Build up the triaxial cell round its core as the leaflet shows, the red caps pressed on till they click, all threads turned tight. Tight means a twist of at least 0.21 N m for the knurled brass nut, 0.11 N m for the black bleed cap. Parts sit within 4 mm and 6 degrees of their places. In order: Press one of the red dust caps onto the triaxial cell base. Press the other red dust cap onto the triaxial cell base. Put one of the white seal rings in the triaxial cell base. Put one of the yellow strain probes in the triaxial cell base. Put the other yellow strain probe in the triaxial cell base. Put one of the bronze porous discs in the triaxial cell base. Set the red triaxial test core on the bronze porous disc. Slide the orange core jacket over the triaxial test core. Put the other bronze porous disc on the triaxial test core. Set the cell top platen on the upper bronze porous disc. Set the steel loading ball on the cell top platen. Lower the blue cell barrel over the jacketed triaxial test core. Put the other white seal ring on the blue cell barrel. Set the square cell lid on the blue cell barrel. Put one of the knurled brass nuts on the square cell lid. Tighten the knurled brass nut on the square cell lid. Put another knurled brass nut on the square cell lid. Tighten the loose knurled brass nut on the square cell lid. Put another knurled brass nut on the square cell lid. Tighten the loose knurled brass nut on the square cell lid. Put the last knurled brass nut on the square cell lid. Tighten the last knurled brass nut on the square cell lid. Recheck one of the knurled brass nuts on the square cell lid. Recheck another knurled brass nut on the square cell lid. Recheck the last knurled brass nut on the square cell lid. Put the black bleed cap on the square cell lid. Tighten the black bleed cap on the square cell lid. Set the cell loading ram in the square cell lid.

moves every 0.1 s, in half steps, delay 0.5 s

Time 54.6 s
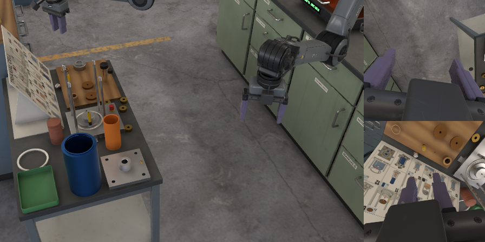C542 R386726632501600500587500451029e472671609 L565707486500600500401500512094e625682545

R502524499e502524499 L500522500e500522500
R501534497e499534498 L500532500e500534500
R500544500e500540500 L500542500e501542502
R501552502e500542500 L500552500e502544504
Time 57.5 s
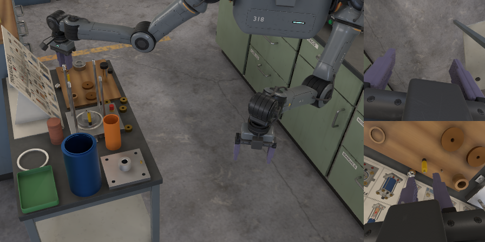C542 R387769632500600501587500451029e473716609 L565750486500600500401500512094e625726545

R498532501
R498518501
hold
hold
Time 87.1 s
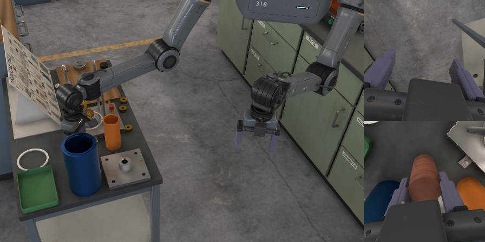C542 R416779527500600500533500594049e492713575 L565737486500600500401500512094e625712545

R500452500e502460499 L500454500e499458498
R497456499e499460498 L500460500e500460500
R497456499e499460498 L498462501e500460500
R499458498e500460500 L498462501e500460500
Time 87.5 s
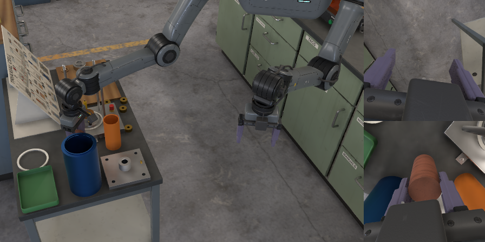C542 R416770527500600500533500594049e491705575 L565728486500600500401500512094e625704545

R500458500e500460500 L499460498e500460500
R498458501e500460500 L499462498e500460500
R498458501e499460498 L500462500e501460502
R499460498e499458498 L500464500e501460502
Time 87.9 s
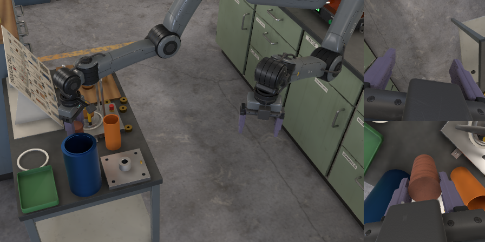C542 R416762527500600500533500594049e492698575 L565719486500600500401500512094e625698545

R499468498e498456501 L500470500e502460504
R497480499e496472502 L500484500e502476504
L498494501
hold
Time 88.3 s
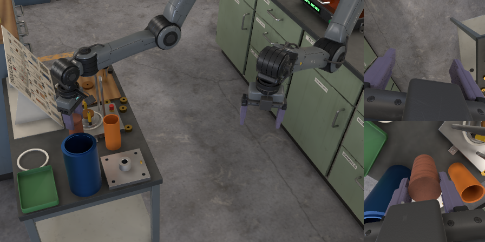C542 R416752527500600500533500594049e492687575 L565710486500600500401500512094e625686545

hold
hold
R500496500
R503494512
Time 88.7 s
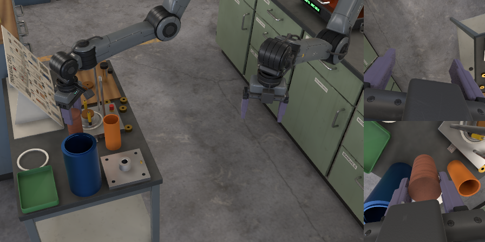C542 R416748527500600500533500594049e491681575 L565706486500600500401500512094e625681545

R509490535
R515488561500494500500 L500500500
R525488583498484501500
R525488598499484503500
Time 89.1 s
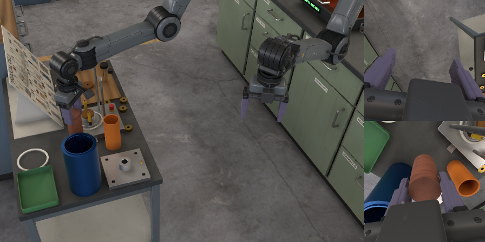C542 R416748527500600500533500594049e491681575 L565705486500600500401500512094e625681545

R521490604501496502500
R511494597502518499500
R499500590501542497500
R487514577501554497500
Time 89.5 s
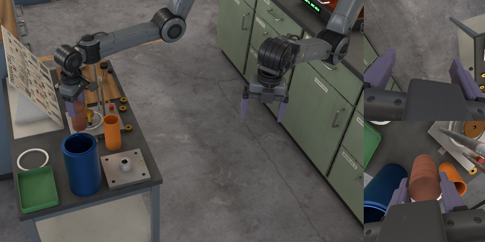C542 R420746539500600499528501596049e499687581 L565705486500600500401500512094e625681545

R472532562502550499500
R472542540502536499500
R483538520500518500500
R495526504
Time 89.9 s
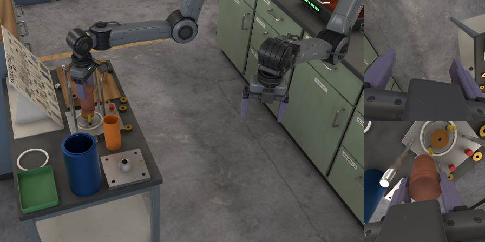C542 R422745561499600500540501592049e508690588 L565705486500600500401500512094e625681545

R499510498
hold
R497496499
hold
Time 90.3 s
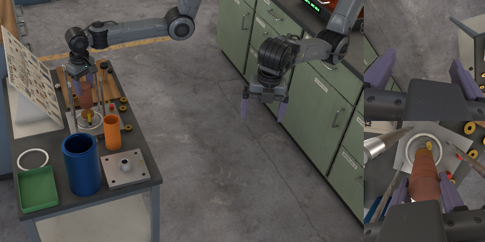C542 R418753571501600500563499578049e505690591 L565705486500600500401500512094e625681545

R500506500
R497520499
R497528499
R500524500
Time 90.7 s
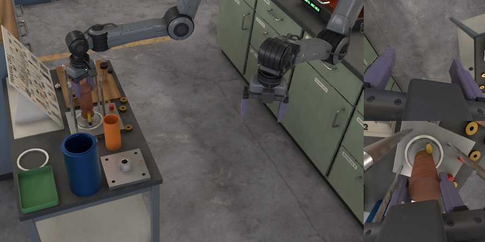C542 R418755571500600500563500577049e505690591 L565705486500600500401500512094e625681545

R500514500
hold
hold
R500498500
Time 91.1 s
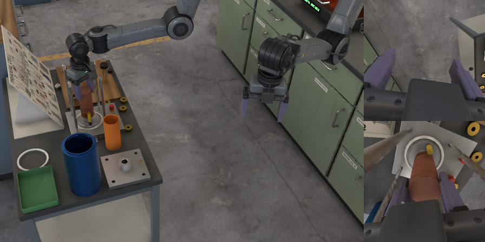C542 R417759571500600500563500577049e504689592 L565705486500600500401500512094e625681545

hold
R500500500500500500510
R500500500500500500509
hold
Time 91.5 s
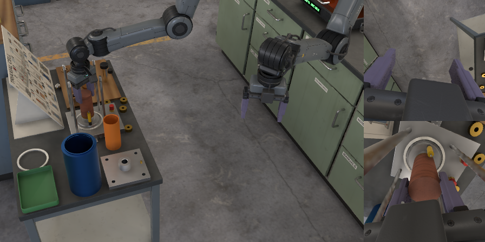C542 R417762571500600500563500577049e503689592 L565705486500600500401500512094e625681545

hold
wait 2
R502488499
R506464498
R521444489500500500507
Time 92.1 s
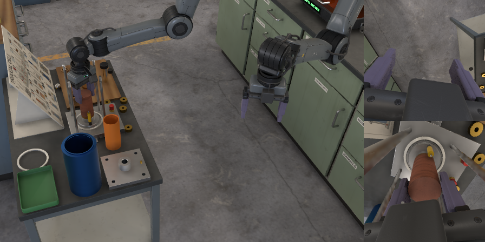C542 R417762571500600500563500577058e503689592 L565705486500600500401500512094e625681545

R544432475
R561436461500498500517
R574452449
R574478438
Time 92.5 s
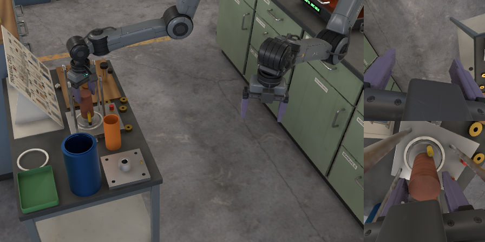C542 R418760571500600500563500577058e504689592 L565705486500600500401500512094e625681545

R568506425499502498500
R555528424
R543544434
R528548453
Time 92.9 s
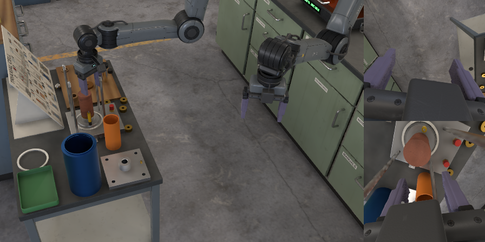C542 R430745563499600500563501578067e517692590 L565705486500600500401500512094e625681545

R512542477
R504528494
R500512500
R500504500500500500500
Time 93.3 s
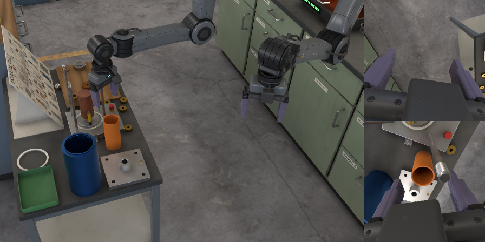C542 R442748549500600500563500577075e522693591 L565705485500600500401500512094e625681545

hold
hold
R500520500
R502542499
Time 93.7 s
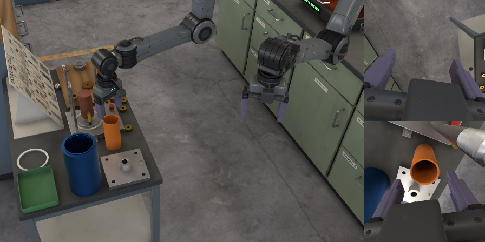C542 R445756544500600500563500577075e522693591 L565705486500600500401500512094e625681545

R502546499
R500542500500500500474
R500536500e487498506
R502530499
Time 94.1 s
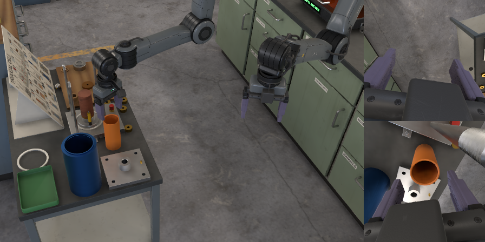C542 R445758544500600500564500577075e522693591 L565705486500600500401500512094e625681545

R501516502
hold
R500500500
hold
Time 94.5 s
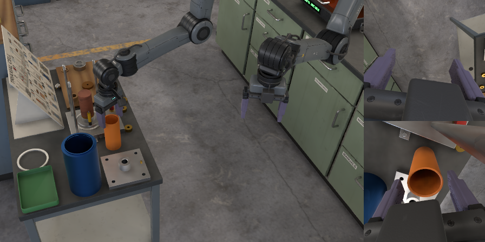C542 R445768544500600500563500577075e519693591 L565705485500600500401500512094e625681545

hold
hold
R498474501
R494444501
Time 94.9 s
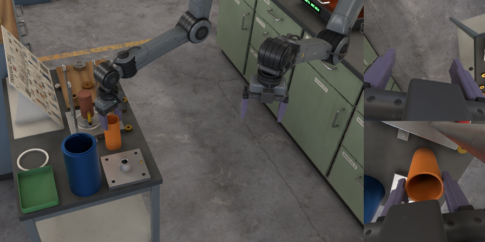C542 R445770544500600500563500577058e519693592 L565705486500600500401500512094e625681545

R478420501
R463406501
R452398501
R450400504
R449404513
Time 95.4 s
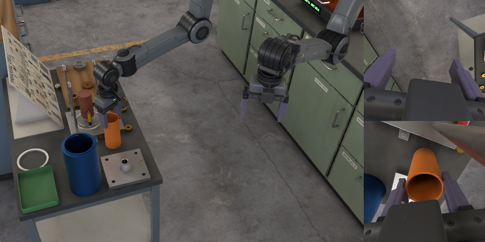C542 R444764544500600500564500577058e520693591 L565705486500600500401500512094e625681545

R448410527
R447424549
R449438570
R459462581
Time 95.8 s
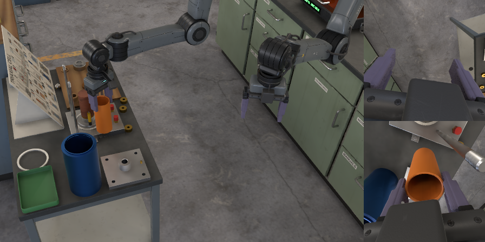C542 R436745545500600500564500577058e517692588 L565705486500600500401500512094e625681545

R467484581
R477498569
R486502548
R494502522
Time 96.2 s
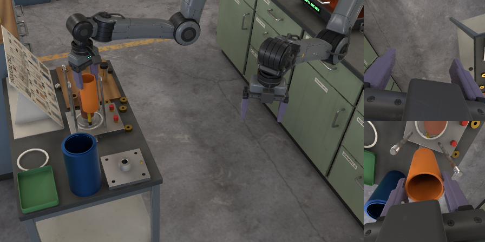C542 R424725555500600500563500577058e507690583 L565705485500600500401500512094e625681545

R498500505
hold
hold
R499512503
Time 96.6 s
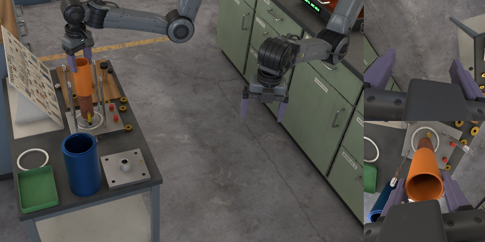C542 R418723570500600500563500577058e504689586 L565705486500600500401500512094e625681545

R499522503
R500526500
R499524498
R500532500
R500542500
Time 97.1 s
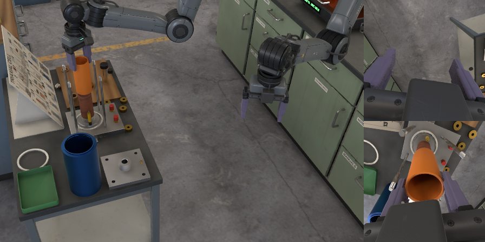C542 R418724570500600500563500577058e504689586 L565705486500600500401500512094e625681545

R502548499
R500548500
R500548500
R500548500
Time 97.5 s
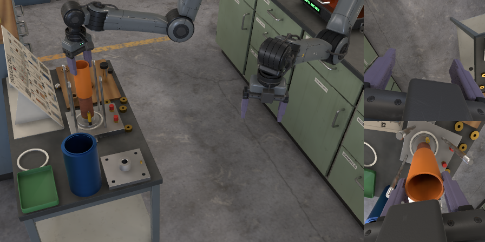C542 R418730571500600500563500577058e505689588 L565705486500600500401500512094e625681545

R500548500
R500546500
R500546500
R500546500
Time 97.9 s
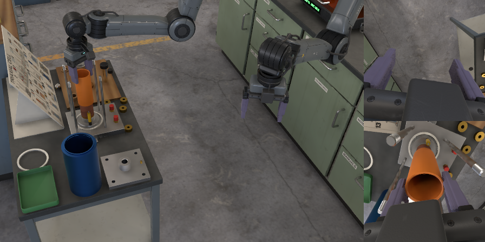C542 R418741571500600500564500577058e506690589 L565705486500600500401500512094e625681545

R498542501
R498534501
R500518500
hold
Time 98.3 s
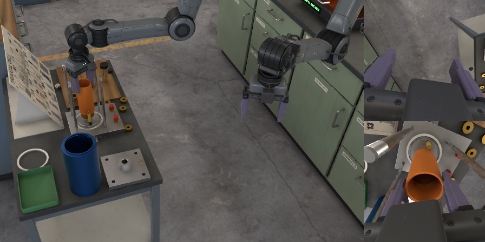C542 R418751571500600500563500577058e505690591 L565705486500600500401500512094e625681545

hold
R500502500500500500510
R500502500500500500509
hold
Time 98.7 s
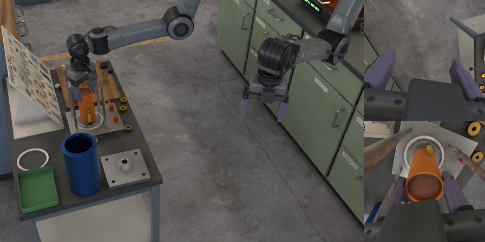C542 R418760571500600500564500577058e504689591 L565705486500600500401500512094e625681545

hold
hold
hold
R500484500
R500460500
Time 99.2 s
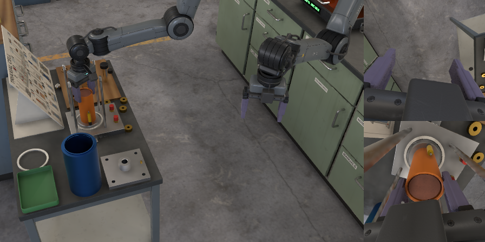C542 R418760571500600500564500577058e504689591 L565705486500600500401500512094e625681545

R499434498500502500500
R499410498500506500500
R500396500500512500497
R501394502499514498500e493496479
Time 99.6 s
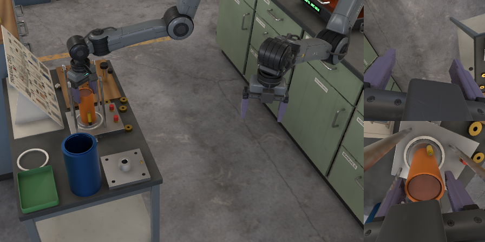C542 R418760571500600500564500577067e505690591 L565705486500600500401500512094e625681545

R496404511501514497500e485494480
R489418526502514499500
R482448549499514498500
R474486572499516498500
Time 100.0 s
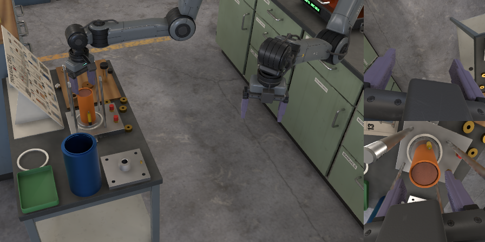C542 R418743571499600500566501575067e506690590 L565705486500600500401500512094e625681545

R471516589500518500500
R471534595500518500500
R477542595502518499500
R482542595503518501500
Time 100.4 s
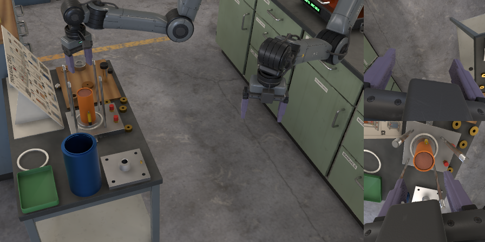C542 R417725573499600500573500569064e504689587 L565705485500600500401500512094e625681545

R488544599501518502500
R493544601500518500500
R496546597500516500500
R498550592501516502500
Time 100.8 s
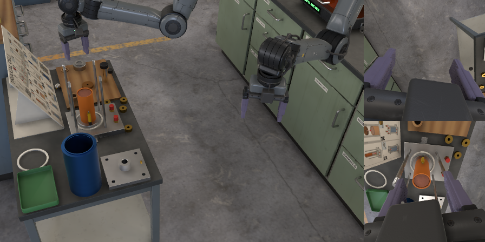C542 R410728594500600499582500557064e498687594 L565705486500600500401500512094e625681545

R499558579501514502500
R501572558502512499500
R501570532503508501500
R501554513501504502500
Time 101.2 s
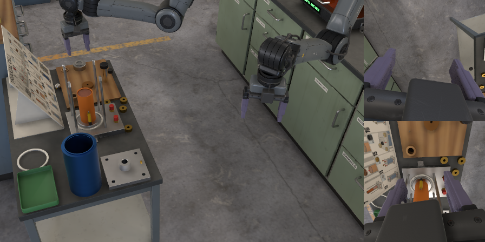C542 R407738616501600499589500545064e495686602 L565705486500600500401500512094e625681545

R501534502
R498514501
hold
hold
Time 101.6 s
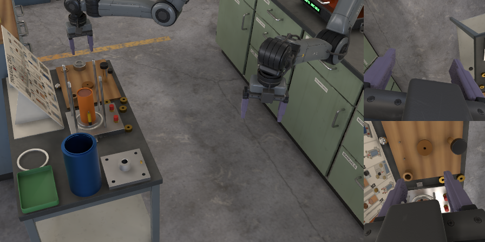C542 R407750630501600499593500537064e493684607 L565705486500600500401500512094e625681545

hold
R500504500 L500504500
R500514500e501514506 L500516500e502514499
R500530500e502532506 L500530500e502532499
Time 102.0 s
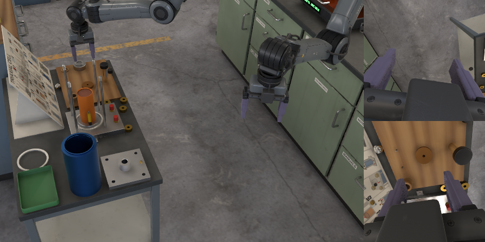C542 R407758632500600500594500535064e492684608 L565705486500600500401500512094e625681545

R503544501e501542502 L501544502e500542500
R502552499e498540501 L500552500e502544504
R499546498e498538501 L500548500e501542502
R498542501e498538501 L500540500e501540502
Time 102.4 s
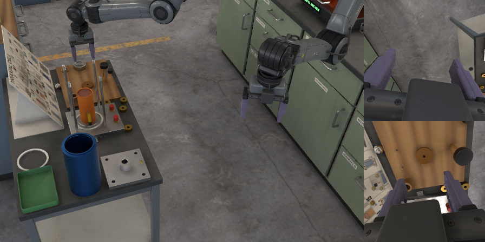C542 R406759632500600500594500535064e492684609 L565707485500600500401500512094e625682545

R498538501e500540500 L500536500e500540500
R500540500e500542500 L500540500e500542500
R502540499e502542499 L500540500e500542500
R500538500e502542499 L500538500e500540500
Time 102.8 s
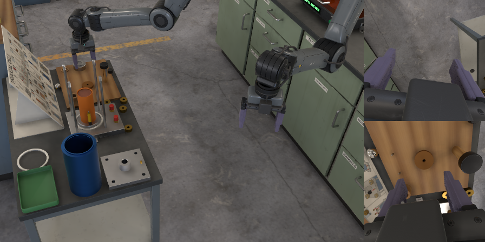C542 R407769632500600500594500535064e492691609 L565716486500600500401500512094e625689546

R500530500e501542497 L500530500e498538496
R500514500e501528497 L500516500e498524496
hold
hold
